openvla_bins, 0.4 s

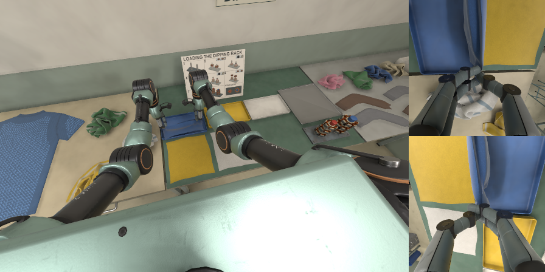R -32 -99 776, -2 65 76, -25 -74 63, 0, tips 0 2 140, 12 -8 139, -12 4 146. L -227 -58 754, 11 62 78, 22 75 -63, 0, tips 0 7 144, 12 -2 146, -12 0 145. Base. Camera 769, 0 -48 -88

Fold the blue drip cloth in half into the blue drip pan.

125 124 145 144 126 131 0 128 128 128 128 128 128 128 128 128 126 125 145 143 125 128 0 128 128 128 128 128 128 128 128 128 128 128 128
